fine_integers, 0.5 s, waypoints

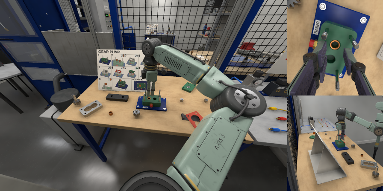R 702 66 948, 0 0 -100, 94 35 0, 29. Base. Camera 240 16 1296, 76 14 -63, 18 -98 0
70188,6638,94803,-17922,-25758,-13,2866,0,0,0

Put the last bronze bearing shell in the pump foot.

66611,12993,97520,-19980,-26211,-4491,3967,1,-1,0
